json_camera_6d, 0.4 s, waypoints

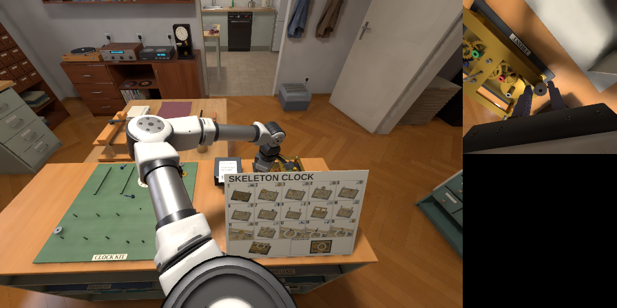R 135 92 732, 1 70 72, -49 63 -61, 31. Base. Camera 662, 0 -70 -71
{"arm": {"position": [0.135, 0.092, 0.732], "rotation": [0.872, 0.346, -0.345, -0.489, 0.627, -0.606], "gripper": 0.031}, "base": [0.000, 0.000, 0.000]}

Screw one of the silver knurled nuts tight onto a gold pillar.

{"arm": {"position": [0.134, 0.092, 0.731], "rotation": [0.917, -0.287, 0.276, 0.399, 0.655, -0.642], "gripper": 0.031}, "base": [0.000, 0.000, 0.000]}
